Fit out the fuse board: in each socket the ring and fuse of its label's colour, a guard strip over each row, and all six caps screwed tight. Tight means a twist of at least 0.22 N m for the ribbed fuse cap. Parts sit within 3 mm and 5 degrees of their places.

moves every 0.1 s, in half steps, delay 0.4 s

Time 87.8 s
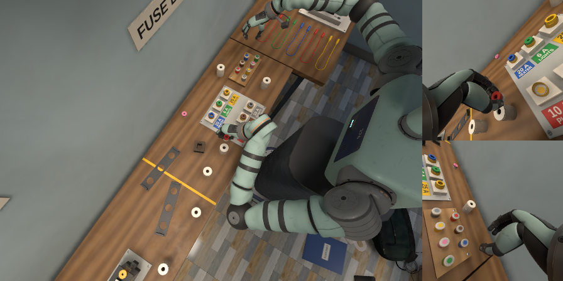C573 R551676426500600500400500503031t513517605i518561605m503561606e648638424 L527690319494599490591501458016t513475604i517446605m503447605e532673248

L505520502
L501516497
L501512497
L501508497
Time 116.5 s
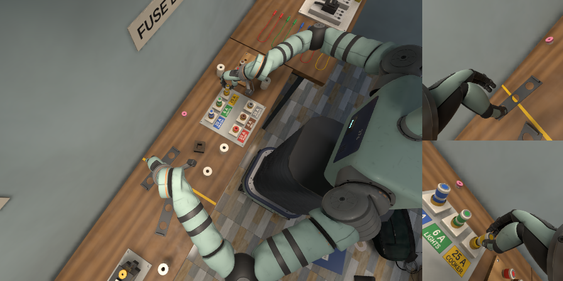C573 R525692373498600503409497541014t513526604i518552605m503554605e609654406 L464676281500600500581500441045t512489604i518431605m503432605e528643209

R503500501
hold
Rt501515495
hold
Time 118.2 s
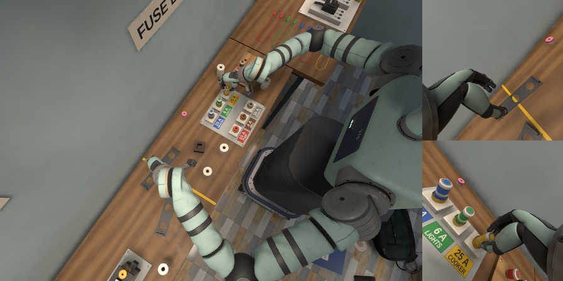C573 R525693373498600503409497541028t513519604i518560605m503560605e609655405 L464676281500600500581500441045t512489604i518431605m503432605e528643209

R535490574497496499500
R541496587496496497500
R542496591499496498500
R537502582499496498500e559480530
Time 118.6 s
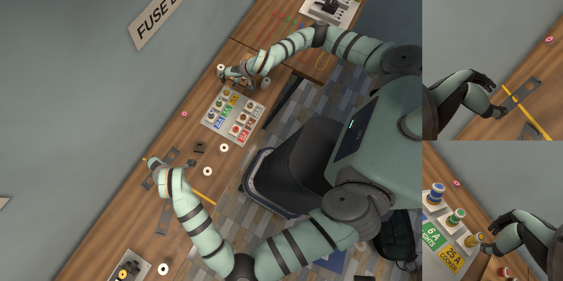C573 R528687379498600503409497541030t513518604i518561605m503561605e613652409 L464676281500600501581500441045t512489604i518431605m503432605e528643209

R532508569499496498500
R522518545499498498500
R512528523
R505526509500500500500
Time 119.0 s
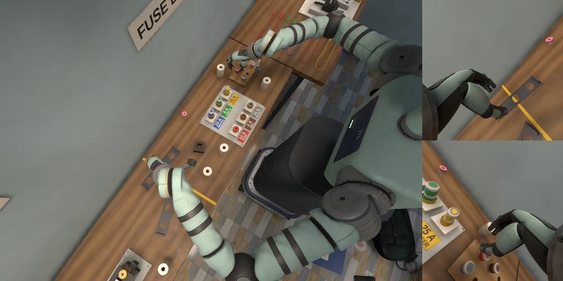C573 R537688400499600501407499537030t513518604i518561605m503561605e627648418 L464676281500600500581500441045t512489604i518431605m503432605e528643209

R503520501
R502514499
R502510499
R502506499
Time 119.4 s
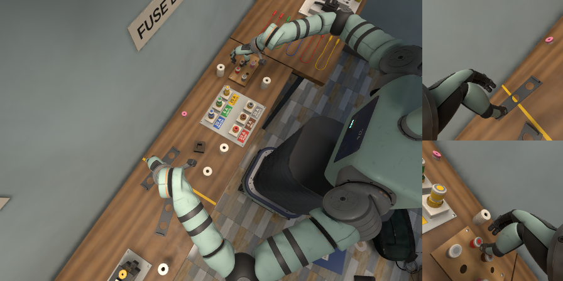C573 R539694404500600500407500536030t513518604i518561605m503561605e632649419 L464676281500600500581500441045t512489604i518431605m503432605e528643209

hold
hold
hold
hold
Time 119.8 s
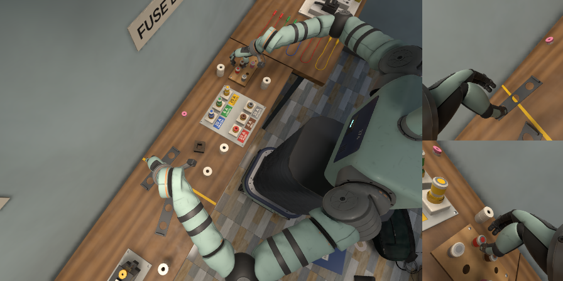C573 R539696404500600500407500536030t513518604i518561605m503561605e632651418 L464676281500600500581500441045t512489604i518431605m503432605e528643209

R504508498
R503520496t500503500i500498500m500497500
R503522496t500505500i500496500m500495500
R504518498t500505500i500496500
R504510498t500504500i500496500m500495500
Rt500504500i500496500m500495500
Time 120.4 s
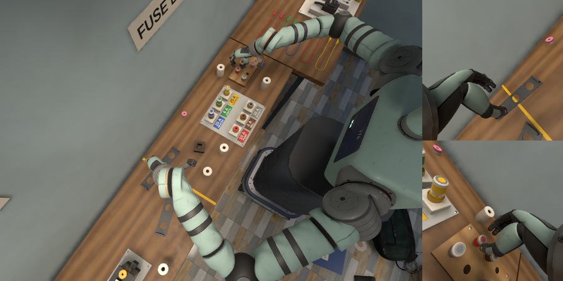C573 R539699404500600500407500536030t513518604i518561605m503561605e632652418 L464676281500600500581500441045t512489604i518431605m503432605e528643209

Rt500504500i500496500m500495500
Rt500504500i500496500m500495500
Rt499500500i500499500m501499500
Rt500506498i500497499m501498499
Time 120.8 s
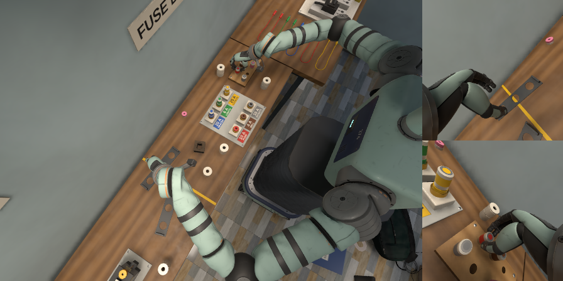C573 R539702404500600500407500536020t513523604i518556605m503555605e633654417 L464676281500600500581500441045t512489604i518431605m503432605e528643209

Rt501513496i499494498m501497498
Rt502517494i499491497m500495497
R502494499
R502482499t501515495i500490497m500494498
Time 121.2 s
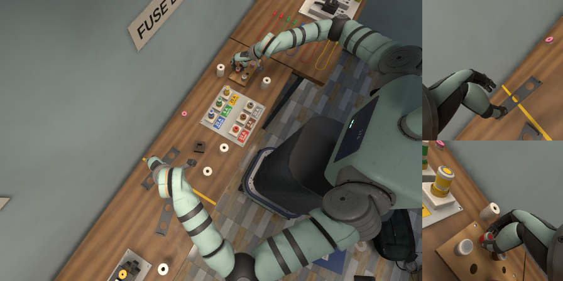C573 R539702404500600500407500536017t513523605i518554605m503553606e633654417 L464676281500600500581500441045t512489604i518431605m503432605e528643209

R504466498t500510498i500493498m500495499
R501446486
R500434466
R498446436t501511497
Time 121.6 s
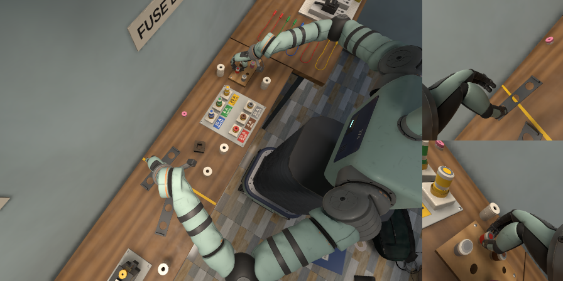C573 R539700404500600500407500536014t513526604i518554605m503553605e633653417 L464676281500600500581500441045t512489604i518431605m503432605e528643209

R497468409
R494482395i499493498
R494486390t501513496i499492498m501495498
R496488389t501515495i499491497
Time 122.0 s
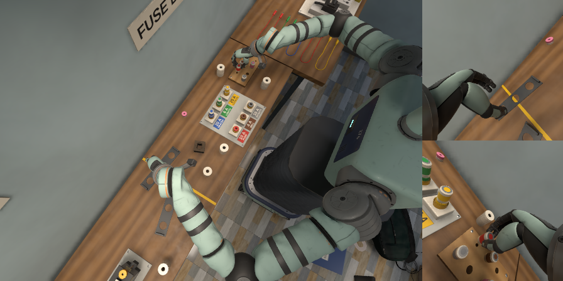C573 R539690398500600500407500537015t513526605i518553605m503552606e629649418 L464676281500600500581500441045t512489604i518431605m503432605e528643209

R496490391t501516495i499490497m501494498
R496488391
R495488392m500494497
R495488392
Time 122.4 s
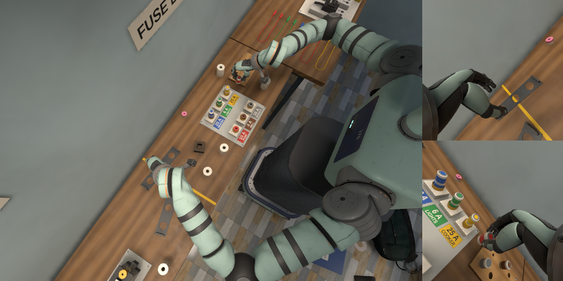C573 R537686372500600501407500537014t513526604i518553605m503552606e616651411 L464676281500600500581500441045t512489604i518431605m503432605e528643209

R496488394
R497490404498498501500
R498494420
R500506445
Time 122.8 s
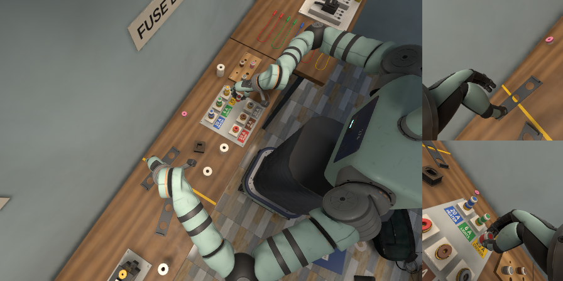C573 R536684351500600501407500537014t513526604i517553605m503552605e600652399 L464676281500600500581500441045t512489604i518431605m503432605e528643209

R503518467
R502520487
R504518498
R503516501
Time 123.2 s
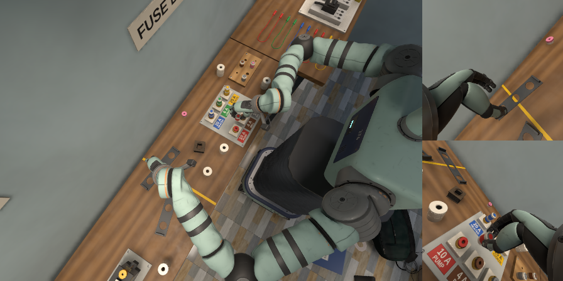C573 R534684330500600500407500536014t513526604i517553605m503552605e591652387 L464676281500600500581500441045t512489604i518431605m503432605e528643209

R503512501
hold
hold
hold
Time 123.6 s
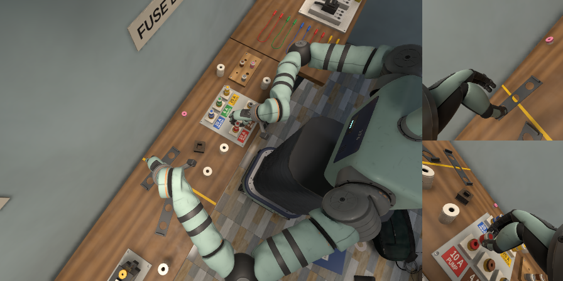C573 R534689328500600500407500536014t513526604i517553605m503552605e591655386 L464676281500600500581500441045t512489604i518431605m503432605e528643209

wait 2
R504498503
R506500503498500501500
R506504503
R504506503498502501500
R503506501
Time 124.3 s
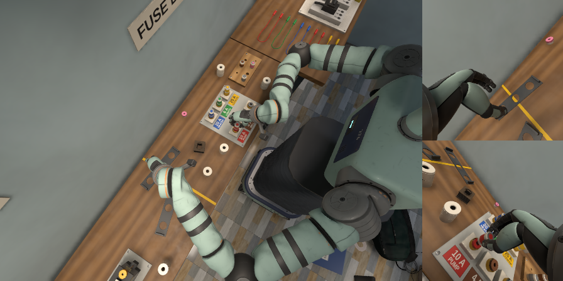C573 R534690328500600500407500536014t513526604i517553605m503552605e592656386 L464676281500600500581500441045t512489604i518431605m503432605e528643209

R503506501
R503506501
R503506501
R504504500
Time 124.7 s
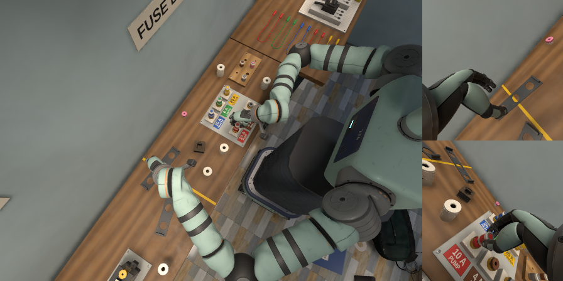C573 R535692328499600499407500536014t513526604i517553605m503552605e593657386 L464676281500600500581500441045t512489604i518431605m503432605e528643209

hold
R503498501
hold
hold
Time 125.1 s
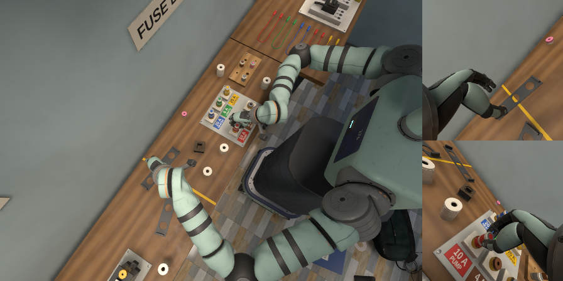C573 R535694328499600499407500536014t513526604i517553605m503552605e593658386 L464676281500600500581500441045t512489604i518431605m503432605e528643209

R503498501t500508498i500495499m500497499
R503500501t500501500i500499500m500499500
Rt500499500i500501500m500501500
Rt500499500i500502500m500502500
Rt500498500i500502500m500503500
Rt500498500i500503500m500503500
Rt500493500i500506500m500507500
R504484500t500494500i500505500
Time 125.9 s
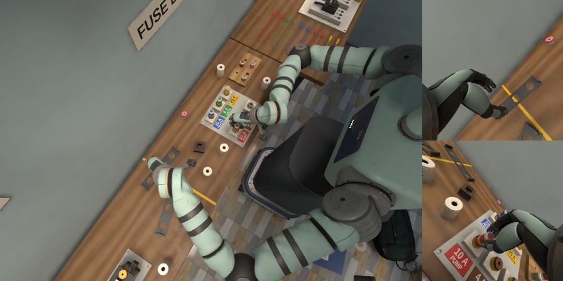C573 R535694328499600499407500536017t513524605i518555606m503553605e593658386 L464676281500600500581500441045t512489604i518431605m503432605e528643209

R504470500
R505464513t500499500m501502500
R506466533
R510478561
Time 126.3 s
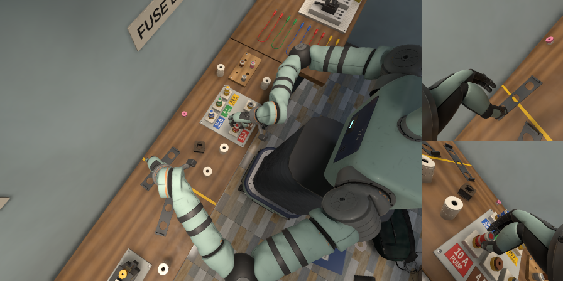C573 R535694328499600499407500536026t513520605i518559606m503558605e593658386 L464676281500600500581500441045t512489604i518431605m503432605e528643209

R512490586500502500500
R515496601502504499500
R515498605
R515498605500502500500
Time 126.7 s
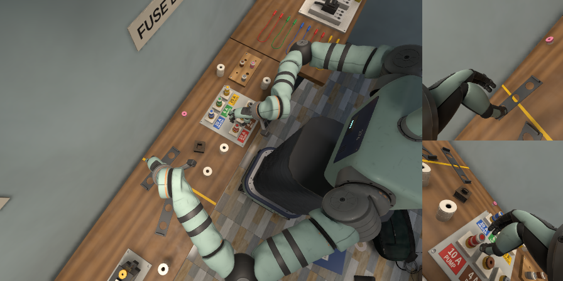C573 R536687336499600498407500536031t513518605i518561606m504561605e596655392 L464676281500600501581500441045t512489604i518431605m503432605e528643209

R513496606500504500500
R513496606502504499500
R515498605
R516498607502502499500
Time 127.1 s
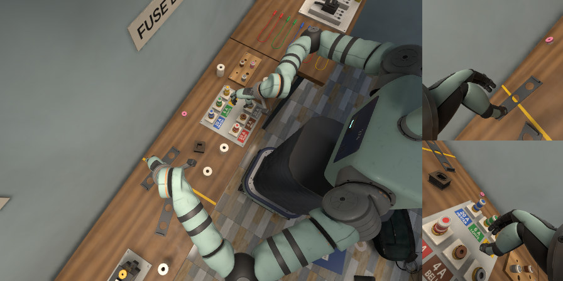C573 R538687355499600499408500538031t513518605i518561606m504561605e609653406 L464676281500600500581500441045t512489604i518431605m503432605e528643209

R514498608500504500500
R515498605500504500500e554476526
R514496603
R512498595503502501500
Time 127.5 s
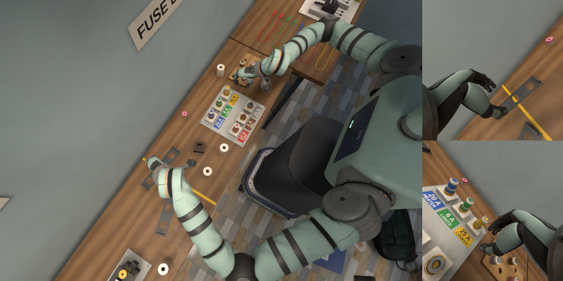C573 R541687379500600499408500540031t513518605i518561606m504561605e624649416 L464676281500600501581500441045t512489604i518431605m503432605e528643209

R511504585503504501500
R509516559
R507528530
R505530513
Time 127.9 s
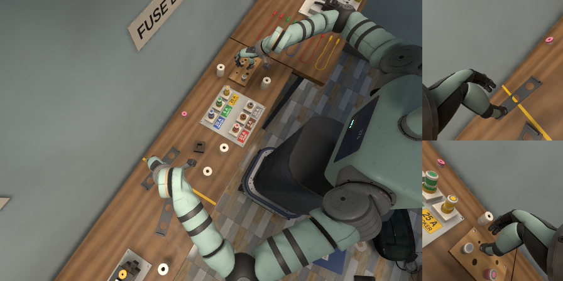C573 R543687402500600499409500542031t513518605i518561606m504561605e635645421 L464676281500600500581500441045t512489604i518431605m503432605e528643209

R502522504
R501514497
R503512496
R502506499
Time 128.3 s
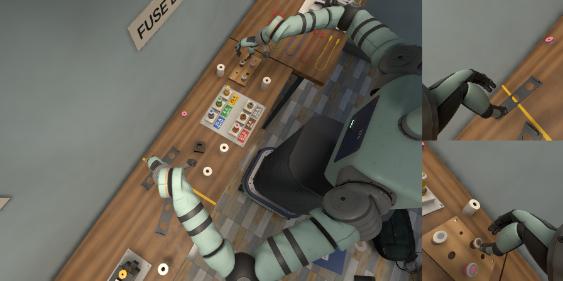C573 R545692414500600500410500543031t513518605i518561606m504561605e639646421 L464676281500600500581500441045t512489604i518431605m503432605e528643209

R502500499
hold
hold
hold
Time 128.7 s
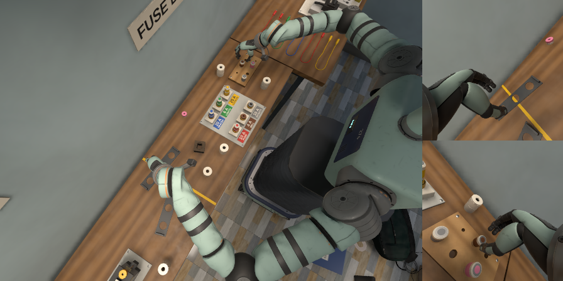C573 R545696414500600500410500543031t513518605i518561606m504561605e639648420 L464676281500600500581500441045t512489604i518431605m503432605e528643209

R502508499
R502520499t500505500i500496500m500497500
R504522498t500507500i500494500m500495500
R504518498i500494500m500495500
R501510497t500506500i500494500m500495500
